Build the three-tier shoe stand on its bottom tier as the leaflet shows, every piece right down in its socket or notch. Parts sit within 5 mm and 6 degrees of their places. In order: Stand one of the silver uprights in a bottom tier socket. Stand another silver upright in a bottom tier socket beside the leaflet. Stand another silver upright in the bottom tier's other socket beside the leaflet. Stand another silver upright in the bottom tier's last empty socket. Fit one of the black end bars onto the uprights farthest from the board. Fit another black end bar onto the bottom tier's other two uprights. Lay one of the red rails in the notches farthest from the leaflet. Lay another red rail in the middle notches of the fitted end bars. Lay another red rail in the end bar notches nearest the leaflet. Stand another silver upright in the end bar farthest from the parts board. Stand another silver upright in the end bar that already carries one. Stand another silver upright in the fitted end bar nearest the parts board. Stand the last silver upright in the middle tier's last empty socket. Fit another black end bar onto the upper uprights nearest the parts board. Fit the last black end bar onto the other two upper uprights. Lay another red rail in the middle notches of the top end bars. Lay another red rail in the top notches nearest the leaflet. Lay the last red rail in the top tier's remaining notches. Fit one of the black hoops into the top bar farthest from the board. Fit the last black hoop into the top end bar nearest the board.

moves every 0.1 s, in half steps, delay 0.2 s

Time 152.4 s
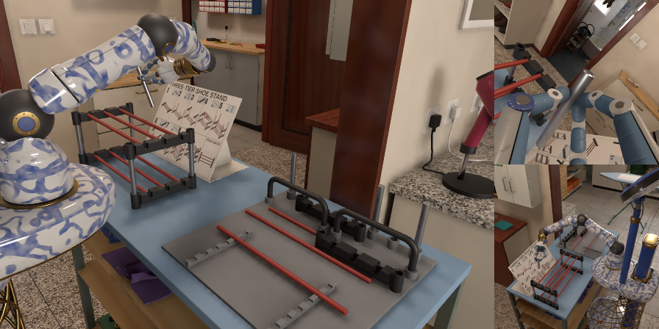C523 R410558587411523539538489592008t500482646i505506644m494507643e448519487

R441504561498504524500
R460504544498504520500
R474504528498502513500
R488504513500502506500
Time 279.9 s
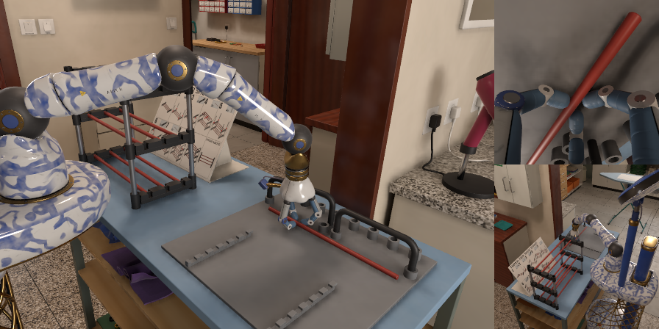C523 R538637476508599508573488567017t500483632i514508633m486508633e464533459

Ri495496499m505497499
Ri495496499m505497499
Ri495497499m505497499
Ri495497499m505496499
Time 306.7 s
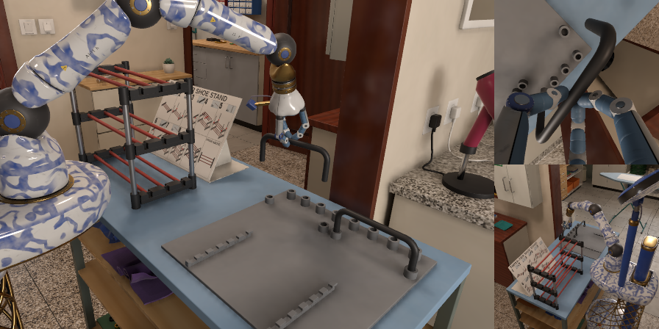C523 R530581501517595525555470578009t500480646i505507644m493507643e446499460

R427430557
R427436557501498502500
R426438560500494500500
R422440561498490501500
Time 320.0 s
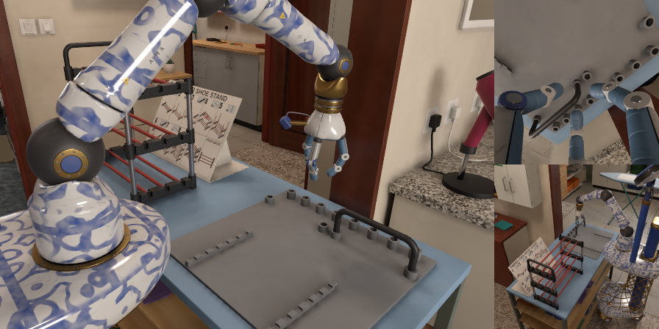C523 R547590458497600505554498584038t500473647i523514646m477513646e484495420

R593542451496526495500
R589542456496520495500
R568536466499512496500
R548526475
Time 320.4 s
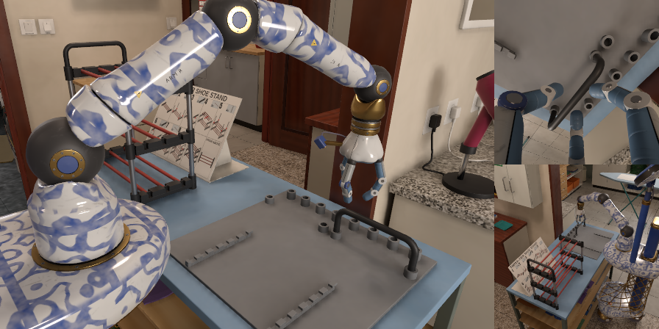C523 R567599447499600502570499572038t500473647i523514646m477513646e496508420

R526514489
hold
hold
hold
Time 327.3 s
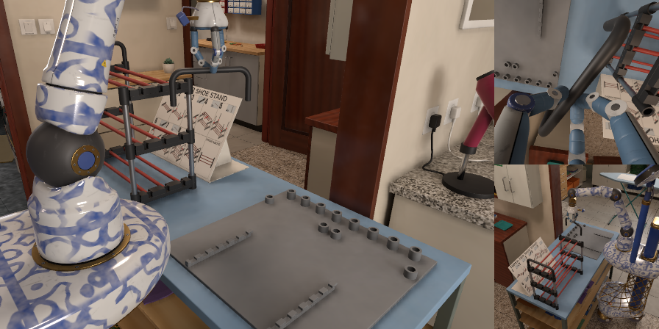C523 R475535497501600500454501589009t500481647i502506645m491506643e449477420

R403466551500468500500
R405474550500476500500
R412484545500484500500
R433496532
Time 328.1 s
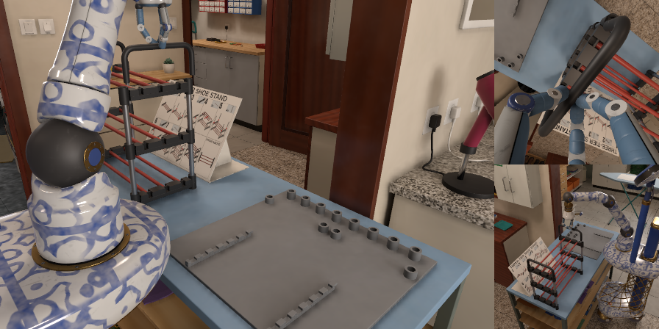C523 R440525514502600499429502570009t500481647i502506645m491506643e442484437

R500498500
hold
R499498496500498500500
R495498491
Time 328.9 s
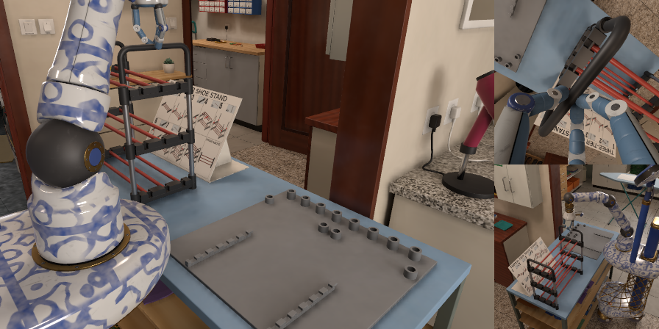C523 R438525513502600499428502569009t500481647i502506645m491506643e441484436

R500510500
R500510500
R499512498
R501512497
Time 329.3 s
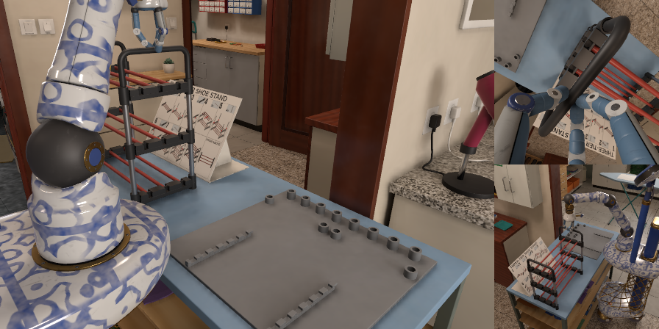C523 R438527513502600499427502569009t500481647i502506645m491506643e441483435

R502510499
R500510500
R500510500
R500510500
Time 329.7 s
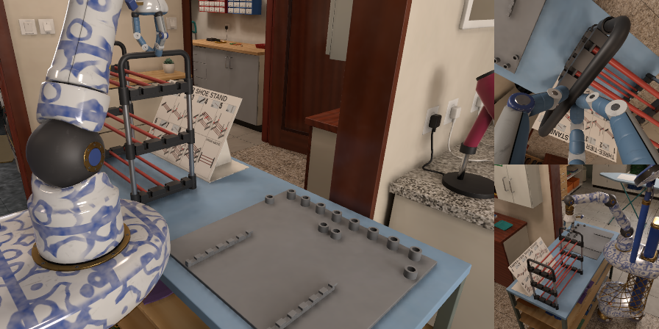C523 R438530513502600499427502569009t500481647i502506645m491506643e441483434

R500510500
R500506500
hold
hold
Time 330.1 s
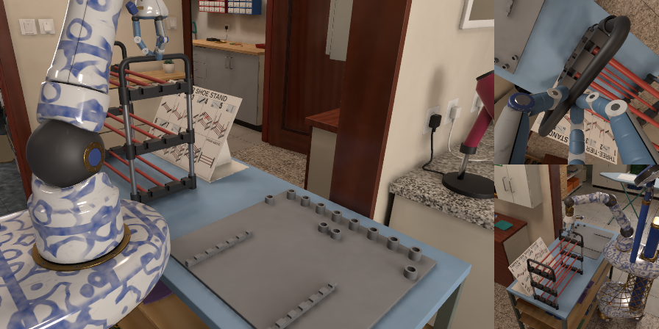C523 R438532513502600499427502569009t500481647i502506645m491506643e442482434

Rt500508497i495493496m504497498
Rt500499500i499500500m501500500
Ri501500500m499501500
Rt500499500i502501500m499501500
Rt500499500m498501500
Rt500498500i503501500m498501500
Rt500492499i513505500m492505501
Ri518506500m492504502
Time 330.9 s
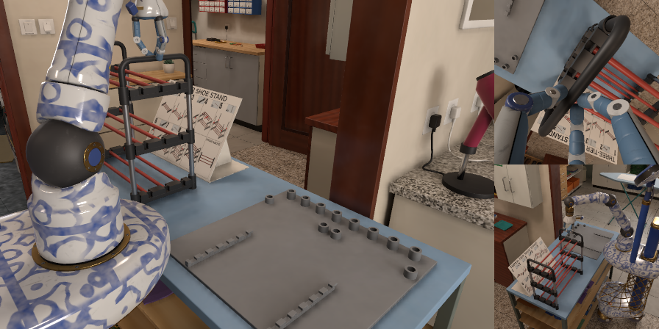C523 R438532513502600499427502569013t500478647i504508645m489507644e442482434

Rt500497499i515505501m493504502
Rt500502500i509502501m496502502
R500490500t500504500
R500474500m498501501
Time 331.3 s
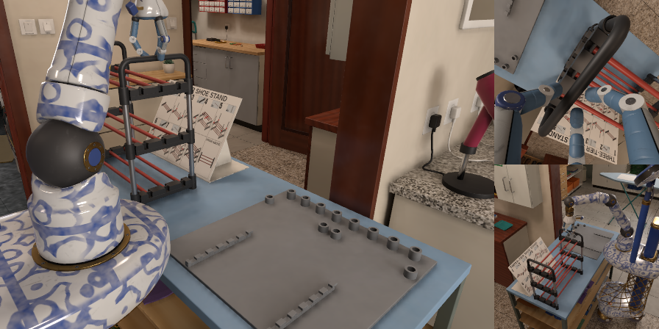C523 R438532513502600499427502569033t500471646i518512645m481511645e442482434

R495456491
R490442478
R482432462t500494500i506503500m494503500
R476428449
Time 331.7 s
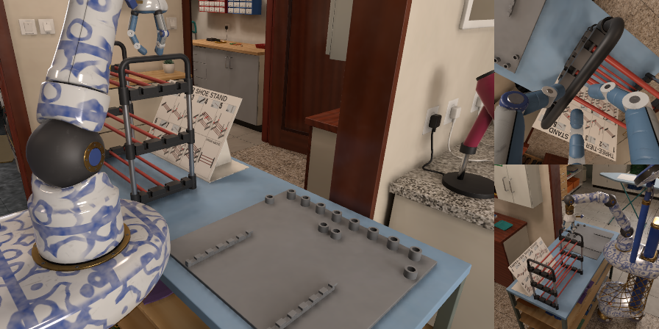C523 R438527512502600499427502569034t500475646i521513646m479512646e441483434

R473426442
R473428440
R475440445
R481456458
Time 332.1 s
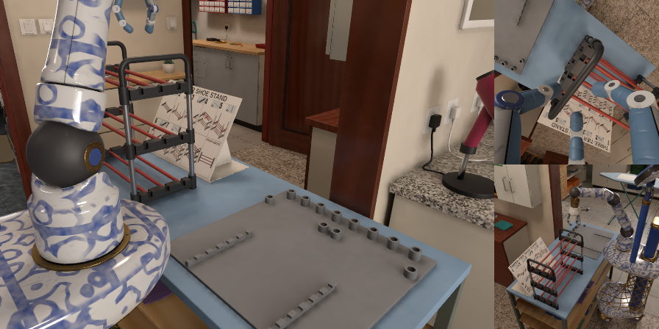C523 R433512503502600500427502569045t500470646i526515646m474515646e438479427

R487472475
hold
hold
hold
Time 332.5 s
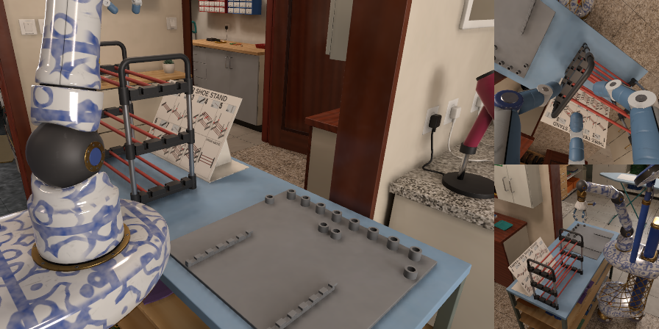C523 R429502493502600500427502569046t500469646i527516646m473515646e436476422

hold
hold
hold
hold
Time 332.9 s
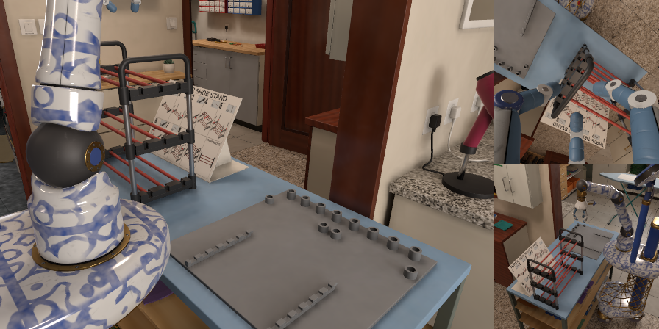C523 R429502493502600499427502569046t500469646i527516646m473515646e436476422

hold
hold
hold
hold
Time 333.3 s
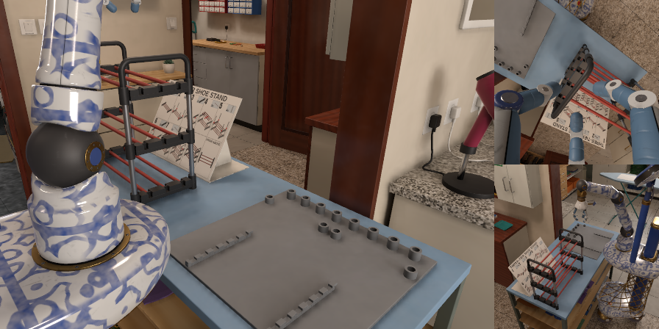C523 R429502493502600499427502569046t500469646i527516646m473515646e436476422

hold
hold
hold
hold
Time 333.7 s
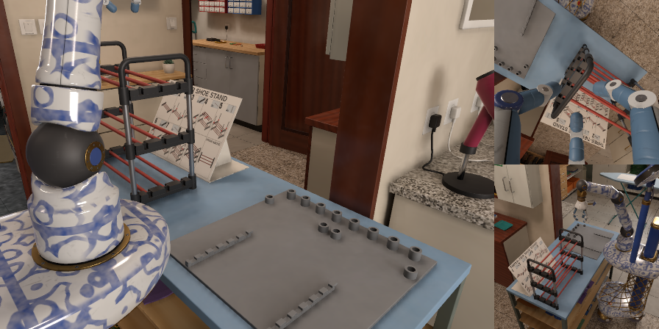C523 R429502493502600499427502569046t500469646i527516646m473515646e436476422

done
